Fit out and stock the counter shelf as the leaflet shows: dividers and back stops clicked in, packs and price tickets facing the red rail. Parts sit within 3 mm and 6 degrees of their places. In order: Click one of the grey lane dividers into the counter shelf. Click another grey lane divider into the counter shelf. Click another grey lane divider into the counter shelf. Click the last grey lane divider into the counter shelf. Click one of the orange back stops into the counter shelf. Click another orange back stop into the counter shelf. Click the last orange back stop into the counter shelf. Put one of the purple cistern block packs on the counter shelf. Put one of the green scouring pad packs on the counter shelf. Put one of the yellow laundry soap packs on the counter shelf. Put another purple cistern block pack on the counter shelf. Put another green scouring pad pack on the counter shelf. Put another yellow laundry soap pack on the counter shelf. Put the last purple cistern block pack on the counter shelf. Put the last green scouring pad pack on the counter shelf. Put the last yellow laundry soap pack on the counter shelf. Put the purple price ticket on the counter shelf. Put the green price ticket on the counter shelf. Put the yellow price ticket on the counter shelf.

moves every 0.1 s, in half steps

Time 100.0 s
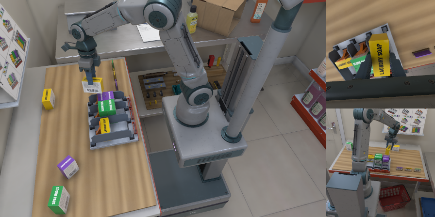C550 R434684443498599486513514598035e508586422

R556482425494574500500
R557484425493574502500
R557484425493574502500
R558486423494572504500
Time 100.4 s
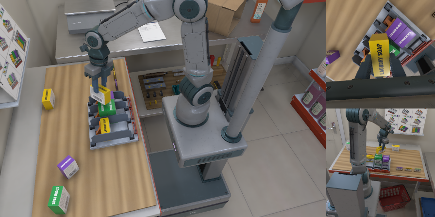C550 R446681428489598486560517578035e528580425

R559492422494570504500
R559500422495568502500
R555520426497564503500
R550542435497556503500
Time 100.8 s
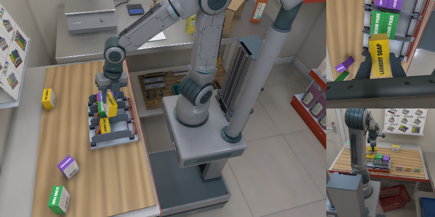C550 R458682412480598491589521541035e543579433

R534550459497540501500
R515546482497522501500
R503530497
R500512500500504500500
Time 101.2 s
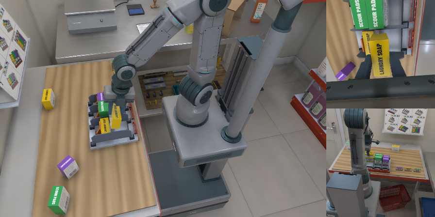C550 R463691406478597494594523523035e541579431

hold
R500498500500500500500
hold
hold
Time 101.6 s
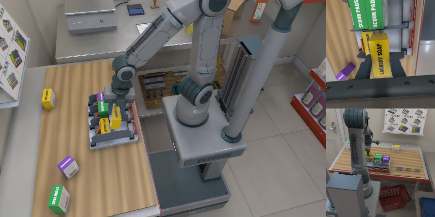C550 R463691406478597494595523523035e541579430

R501514503502500501500
R500532504
R499552504
R497564503
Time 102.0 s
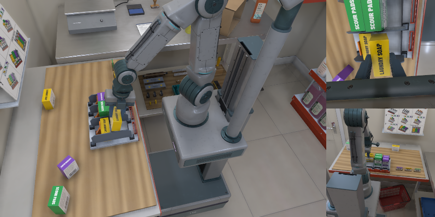C550 R463697407477597495595523523035e537579427

R496566500
R494558498
R496542499
R497526501
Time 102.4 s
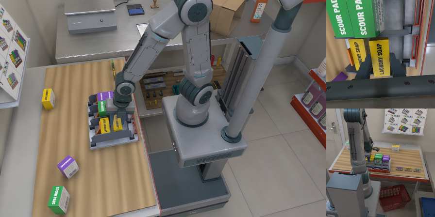C550 R462709407478597495595523523035e525581419

R499512502
hold
R500500500500498500500
hold
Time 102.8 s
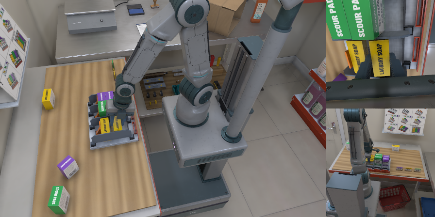C550 R462711407477597495595523523035e524581419

hold
R500502500500500500510
R500502500500500500504
hold
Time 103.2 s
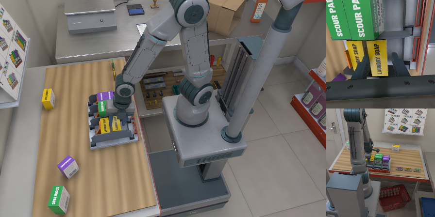C550 R462711407478597495594523524043e524581419

R500500500
R501496498
R499480497
R491464490501496498500
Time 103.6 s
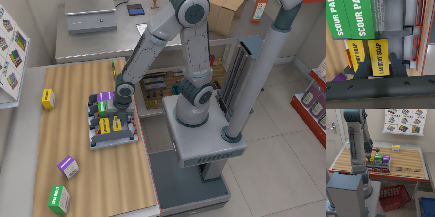C550 R462710407478597495595523523039e525581419

R471454464501484496500
R446456438503474492537
R429466416504468489500
R423474410505464487500
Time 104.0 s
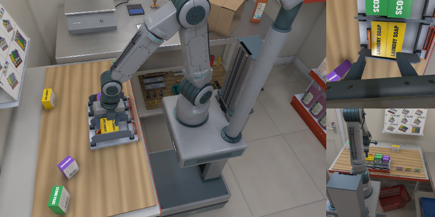C550 R452701396483598494591518538076e522582416

R421482407505460487500
R421486407506458489500e427538437
R419494406508458490500
R421500407508458490500
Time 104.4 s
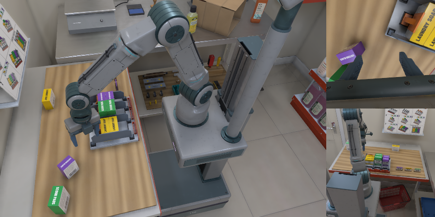C550 R436698376494600496577507564076e507590403

R423510414507464492500
R432518426505470493500
R452526446504478495500
R473528469503486499500
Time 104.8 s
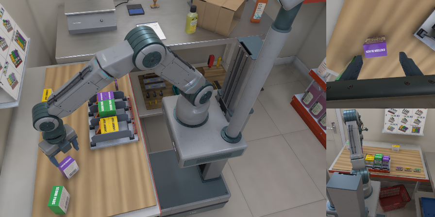C550 R422701361501600500561500580076e492602392

R489518490
hold
hold
R500500500500500500500
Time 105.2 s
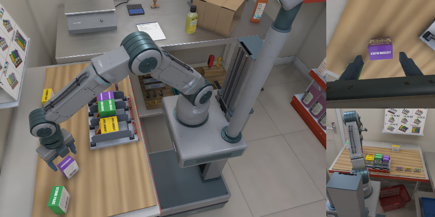C550 R420704359500600500559500581076e491604391

hold
R500502500
R497514501
R497528503
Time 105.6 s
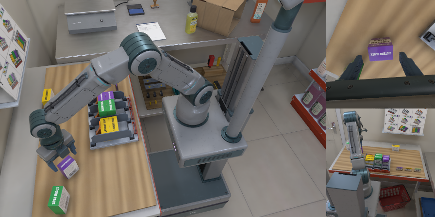C550 R420706359500600500558499581076e490604391

R497536501
R500532500
R500520500
R500506500500500500472
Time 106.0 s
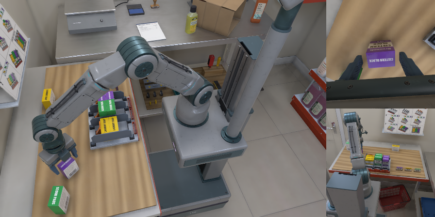C550 R420711359501600500558499581076e488607390

R500500500
hold
hold
R502496501
R501478503500504500500
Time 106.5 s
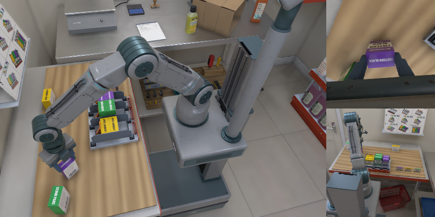C550 R420710359501600500559499581055e488606390

R504452508500510500490
R513424528500524500500
R524408551500540500500
R534414575500554500500
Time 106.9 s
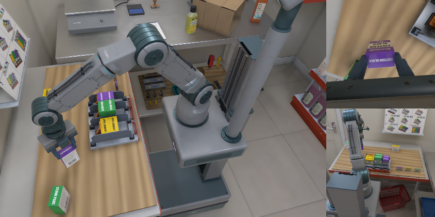C550 R423695367500600500575500567055e495599394

R541430590500564500500
R544448595500568500500
R546456596501570498500
R544464595501572498500
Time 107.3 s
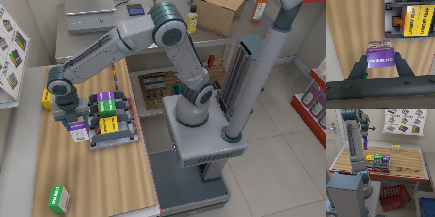C550 R432684386500600500597500523055e508589404

R543470597501574498500
R543476597500576500500
R544478595500576500500
R544480595501574498500
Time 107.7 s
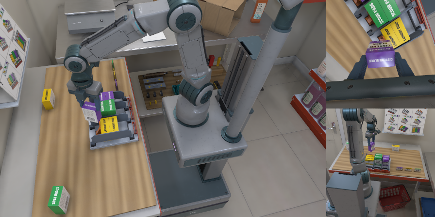C550 R442679406500600500595500469055e519583414

R544482595501574498500
R545486598503574499500
R547488598502574501500
R547494603500572500500
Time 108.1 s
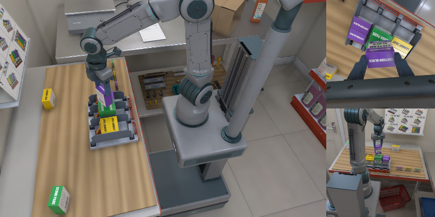C550 R451676426500600500566500425055e529580424

R547502603500570500500
R543524597501562498500
R537546584503554499500
R525554554503538499500
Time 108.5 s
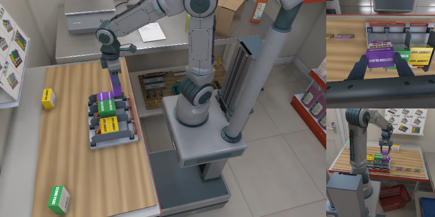C550 R459683445501600500529500404055e533579429

R511548523502520501500
R502530505500508500500
hold
hold
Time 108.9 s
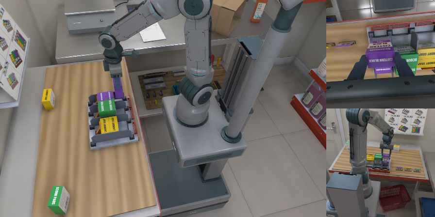C550 R460688446501600500523500403055e530580428

hold
hold
hold
R496518499
R493538495
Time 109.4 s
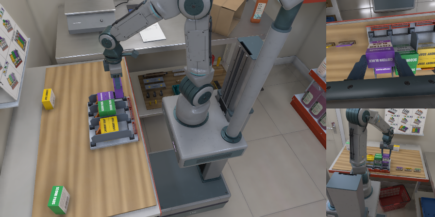C550 R460689446501600500523500403055e529580427

R491558495
R494564498500498500500
R496558500
R496546500
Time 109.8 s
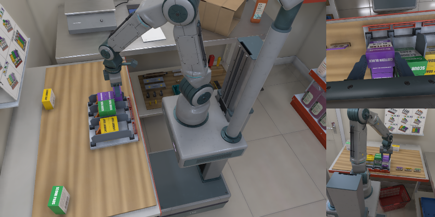C550 R459701446501600500524500403055e518583422

R498536499
R500530500
R500518500
R500506500
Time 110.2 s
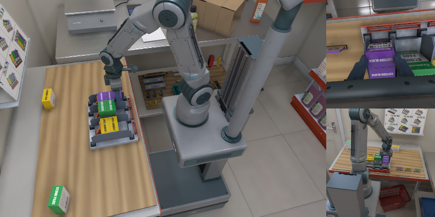C550 R459707446501600500524500403055e512584420

hold
hold
R500502500500500500511
hold
hold
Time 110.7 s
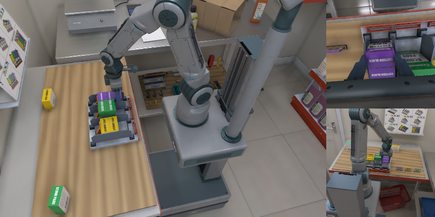C550 R459707446501600500524500403055e512584420

hold
hold
hold
R500488500
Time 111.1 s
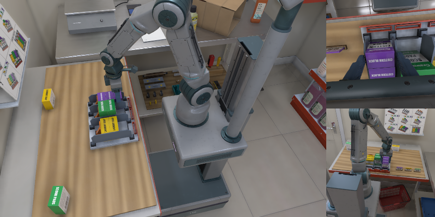C550 R459708446501600500524500403066e512584420

R500468500
R494452481500488500500
R486444452500470500500
R473450422500452500522
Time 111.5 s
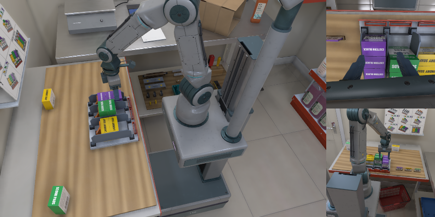C550 R456698439501600500538500407066e519582421

R470464403500442500500
R467478398500436500500
R467486398498434499500
R470492402498432499500
